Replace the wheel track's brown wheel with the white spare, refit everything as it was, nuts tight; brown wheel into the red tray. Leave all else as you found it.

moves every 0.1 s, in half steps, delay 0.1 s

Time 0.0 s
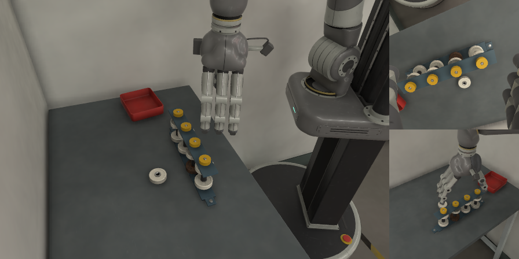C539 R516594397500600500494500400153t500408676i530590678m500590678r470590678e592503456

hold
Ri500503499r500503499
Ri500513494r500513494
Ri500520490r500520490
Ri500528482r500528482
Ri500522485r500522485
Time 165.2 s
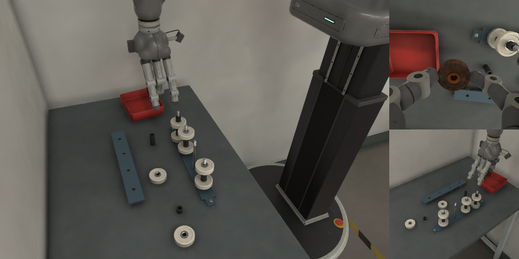C539 R467615453500600500531500405042t500466675i530595677m500531678r470602674e519466480

R448520583502566501500
R455536574502558501500
R470564548501540503500
R486582524501520503500
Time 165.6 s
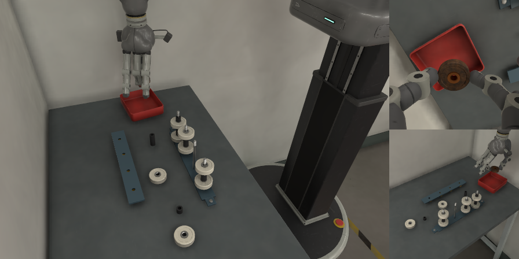C539 R457621471501600500483500401042t500466675i530595677m500531678r470602674e514476484

R496572507
R500548500
R501522498
R501506498500500500500
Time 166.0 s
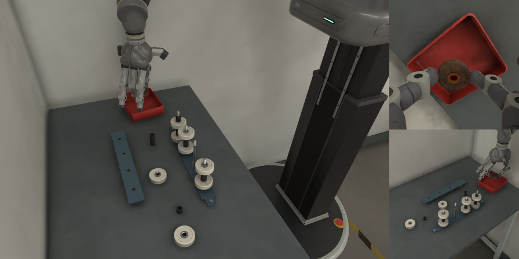C539 R456635473500600500478500402042t500466675i530595677m500531678r470602674e510484484

hold
hold
R500516500
R502532501
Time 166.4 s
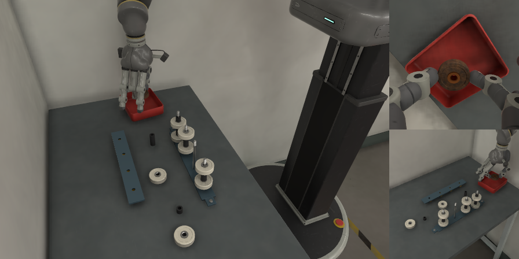C539 R455635473500600500478500403042t500466675i530595677m500531678r470602674e510486484

R502542501
R500542500
R500532500
R501520498
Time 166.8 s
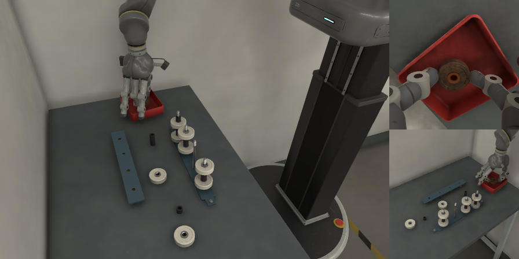C539 R456645473501600500478500403042t500466675i530595677m500531678r470602674e507493483

R500510500
hold
R500502500
hold
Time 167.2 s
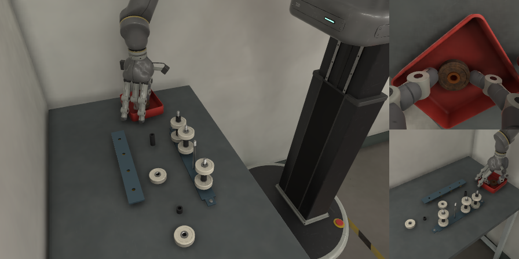C539 R456646473500600500478500403042t500466675i530595677m500531678r470602674e507493483

Rt500512497m500482495r500505497
Rt500504499m500494499r500502499
R500500500t500499500m500501500r500501500
Rt500498500m500502500
Rt500497500m500503500
R501498498t500496500m500504500r500499501
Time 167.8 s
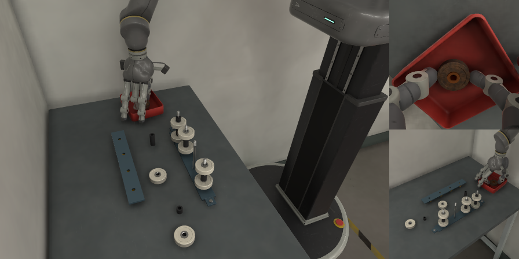C539 R456646473500600500478500403046t500463676i530595677m500533678r470602674e507493483

R500494500t500494500i500514492m500507500r500511493
R500480500t500496500i500521488r500512492
R502464494i500522486r500517488
R507450471500494500500i500515489r500511491e513458495
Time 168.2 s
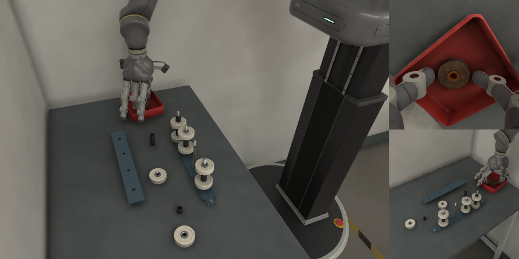C539 R456643473500600500478500403057t500459676i530610668m500539678r470611668e508490483

R515444445500486500500r500506495
R520456424500480500500i500510492r500505496
R522474406500478500500
R525492399501476498500
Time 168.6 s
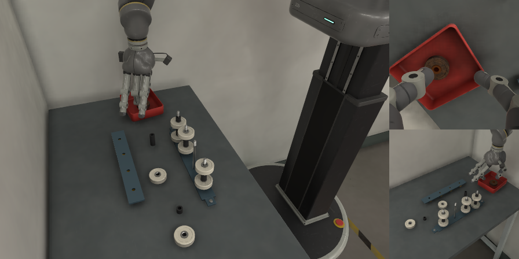C539 R459633459499600500489500401058t500459676i530619662m500540678r470618663e510480476

R525498399501476498500r500505495
R527500400500476500500i500502498r500504496
R526502401500476500500
R525502399498476499500r500503497
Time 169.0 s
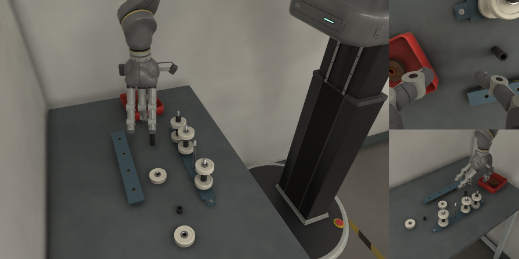C539 R465632437500600500508500400058t500459676i530623658m500540678r470620661e509479461

R525502399498476499500i500502498
R527502400500476500500i500503497
R527504400500476500500r500503497
R525506399500476500500
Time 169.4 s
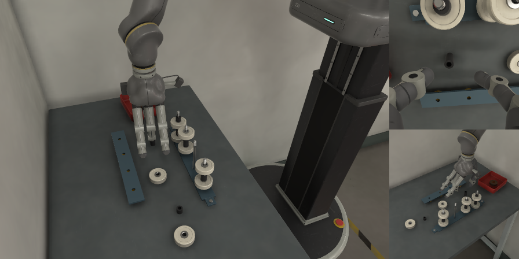C539 R471633414500600500526500404058t500459676i530622659m500540678r470619662e509480447

R523508402500476500500r500503497
R524516407500476500500r500506494
R523526416500480500500
R515532445497488501500r500507494
